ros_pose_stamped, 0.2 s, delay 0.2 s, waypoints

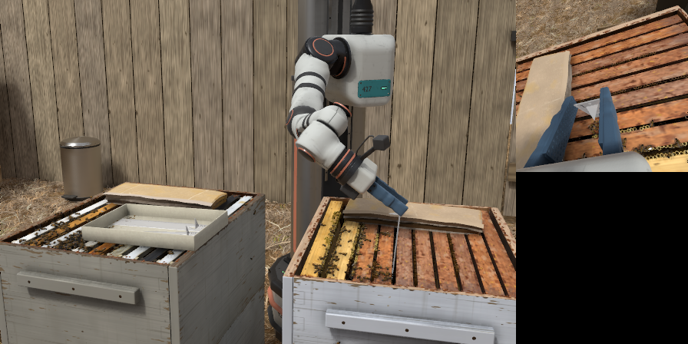R 598 -300 665, 54 61 -58, 76 -65 2, 39. Camera 1416 -1017 987, -87 43 -23, 45 90 0
pose: {position: {x: 0.5982, y: -0.3005, z: 0.6646}, orientation: {x: -0.806, y: -0.377, z: -0.418, w: 0.182}}
gripper: {position: 0.0391}

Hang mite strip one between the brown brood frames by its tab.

pose: {position: {x: 0.5977, y: -0.3014, z: 0.6617}, orientation: {x: -0.807, y: -0.377, z: -0.416, w: 0.181}}
gripper: {position: 0.0300}
